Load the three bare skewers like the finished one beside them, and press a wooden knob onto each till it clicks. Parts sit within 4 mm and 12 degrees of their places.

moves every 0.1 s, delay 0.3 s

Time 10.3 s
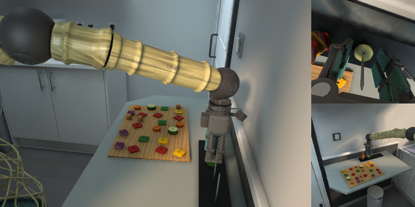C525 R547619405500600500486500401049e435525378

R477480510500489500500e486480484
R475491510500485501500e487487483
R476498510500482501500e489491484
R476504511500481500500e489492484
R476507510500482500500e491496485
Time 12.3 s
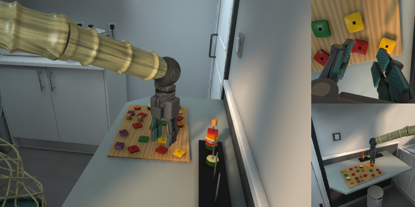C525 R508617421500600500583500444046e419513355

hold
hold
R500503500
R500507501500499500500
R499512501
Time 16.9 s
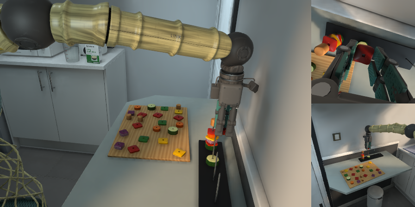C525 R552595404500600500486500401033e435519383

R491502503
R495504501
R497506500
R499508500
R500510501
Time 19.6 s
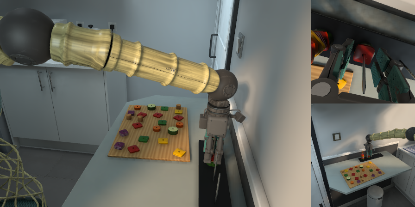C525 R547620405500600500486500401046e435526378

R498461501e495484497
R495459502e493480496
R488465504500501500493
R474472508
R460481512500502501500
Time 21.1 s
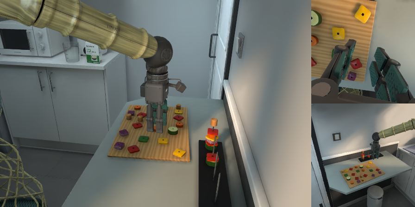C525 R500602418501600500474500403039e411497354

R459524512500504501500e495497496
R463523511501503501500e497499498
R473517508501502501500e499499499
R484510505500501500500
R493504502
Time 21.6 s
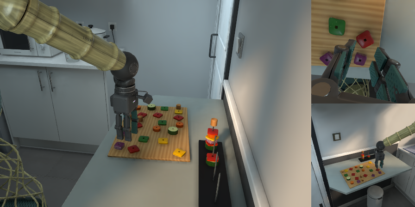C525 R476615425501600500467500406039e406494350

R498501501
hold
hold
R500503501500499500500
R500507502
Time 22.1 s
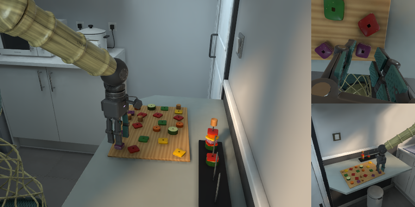C525 R469619427501600500466500406039e406493350

R500512501500499500500e505508501
R500515500e506509501
R499513500e506507502
R500508501500500500500
R499504501
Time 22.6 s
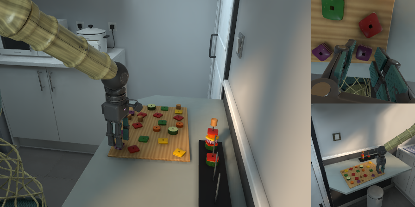C525 R469623427500600500467500405039e407495351

hold
hold
R500500500500500500487
hold
hold
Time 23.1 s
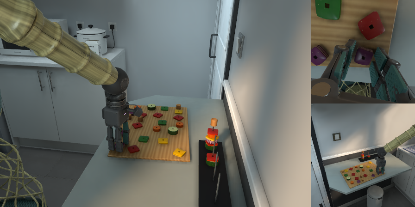C525 R469626427500600500467500405039e409497352

hold
hold
hold
R500492501
R500483501
R504471499e489492494
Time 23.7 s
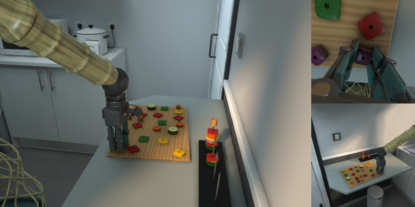C525 R469626427500600500467500405028e409497352

R511462497500499500500e488491493
R524462494500498500500e493494496
R537467491500497500500e500499501
R545476488500497500500e507504506
R549481487500497500500e512506509
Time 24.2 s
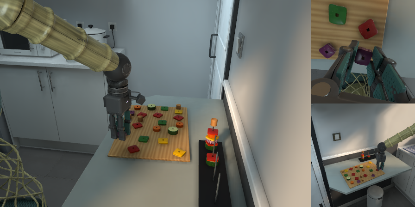C525 R472615426500600500468500405028e405493349

R550485487500496500500e516509512
R552488486500496500500e518511515
R552491486499497499500e520513517
R552492486499497499500
R552494486500497499500
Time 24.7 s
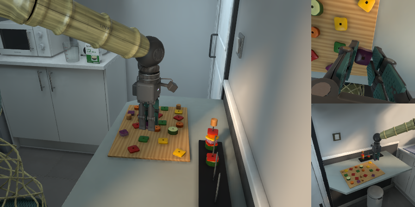C525 R499601419499600501475500403028e409496353

R552495487500496499500
R552496486499496499500e525522526
R553496486499497499500e526526528
R551497487500497499500
R546498488500497498500
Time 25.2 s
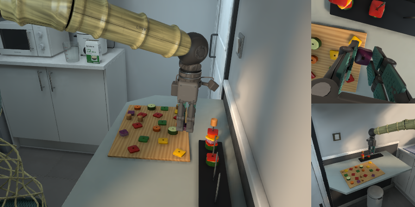C525 R528597411499600500481500402028e421504364

R533499492
R520499495
R509499498
hold
hold
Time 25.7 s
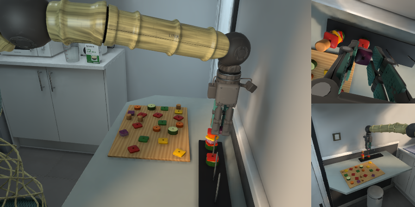C525 R550595405499600501485501401028e434518381

hold
R496499502
R492500502
R489500502
R489500501
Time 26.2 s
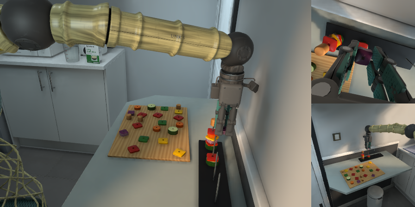C525 R552595405500600500485500401028e435519383

R492502501
R495505502
R498506502
R499507501
R499510501e502508498
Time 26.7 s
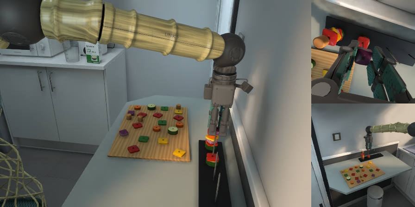C525 R548596405500600500485500401028e432516379

R499514501
R500525500
R500534500
R500532500
R500523500
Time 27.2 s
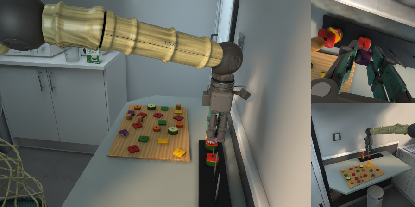C525 R547603405500600500485500401028e433518378

R499515501
R499510501
R499506501
hold
hold
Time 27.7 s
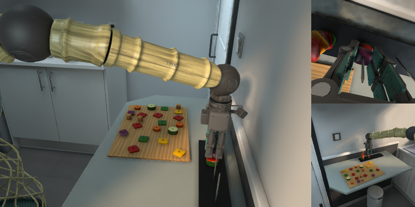C525 R547617405500600500485500401028e435525379

hold
R500499501500500500511
R500499501
hold
hold
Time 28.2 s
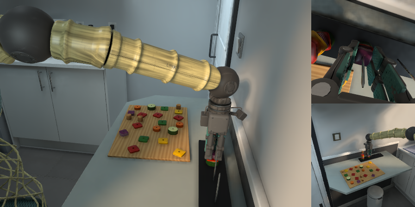C525 R547618405500600500485500401028e435525379

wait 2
R499492500e499498497
R499483500e498495496
R499469501e496488497
R498461502500500500507
R492460505
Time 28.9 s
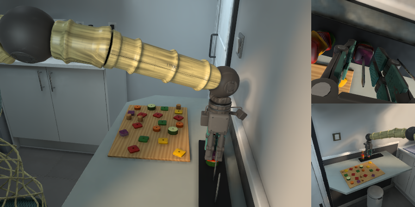C525 R547617405500600500485500401039e435525378

R483470509499502501500
R474487514499507501500
R468503518500513500500
R467518518500517500500e488487485
R468528517500518501500e492494489
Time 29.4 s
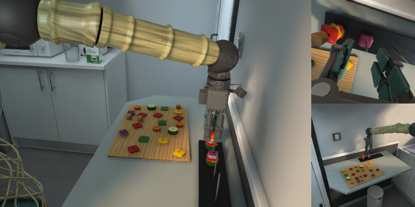C525 R544599407500600500484500401046e431514376

R473535515500518501500e496498495
R477536514500517501500e499501499
R484528510501511501500
R490517506501505500500
R495508502500502500500
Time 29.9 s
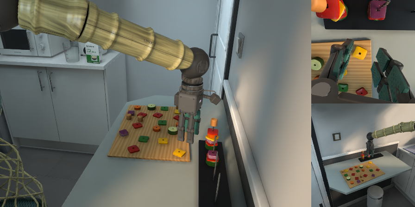C525 R527610416500600499455500411046e425508370

hold
hold
hold
R500503500500499500500
R500508500500498500500
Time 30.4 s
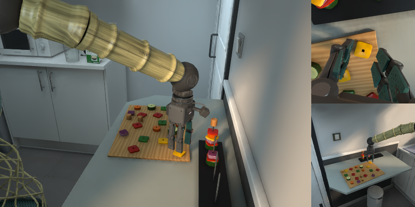C525 R522619419500600500446500416046e426508370

R500513501
R500514501
R500512501
R499509500
R499505500
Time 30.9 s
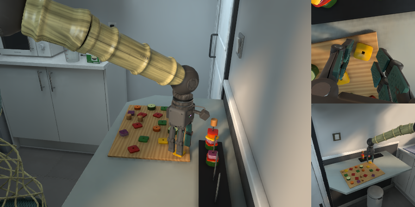C525 R522622419500600500447500415046e427510370

hold
hold
R500499501500500500485
hold
hold
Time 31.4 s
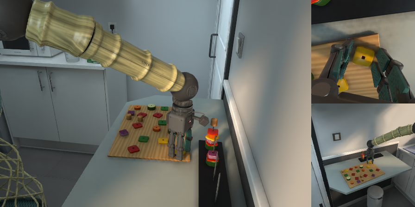C525 R522627419500600500447500415046e428512371

R499499500
hold
hold
hold
R500494501
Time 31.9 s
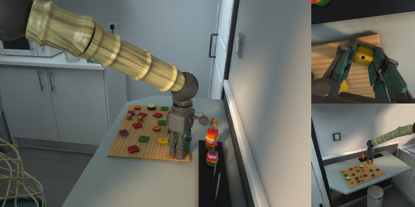C525 R522627419500600500447500415033e428512371

R500487501e497497496
R500475500500499500500
R502465499500497500500
R508458497500492500500
R515456494500488500500e495492498
R523460490500487500500e501500502
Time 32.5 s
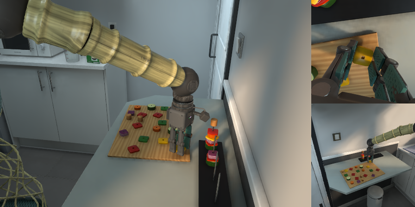C525 R522621418500600500448500415033e426510370

R530467486500487500500e506506508
R536476484500487500500e512513514
R540483483500487500500
R539492483499488499500
R536499484499490499500
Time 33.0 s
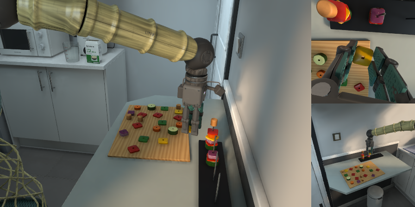C525 R532600414500600500466500406033e426507371

R526502488500494499500
R515503493
R506501497
hold
hold
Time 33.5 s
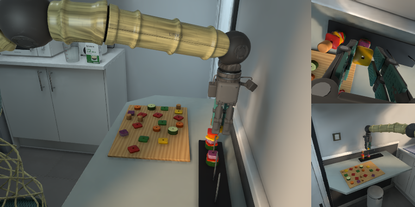C525 R552595405499600501485501401033e435519383

hold
R495500501
R490500502
R488500502
R488500501
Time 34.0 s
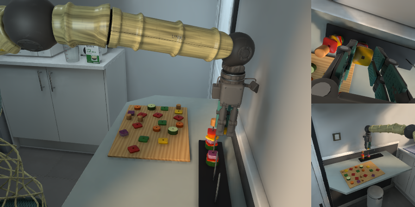C525 R553595405500600500485500401033e436520384

R491503501
R495505502
R498506502e501504497
R499507501e501506497
R499510500
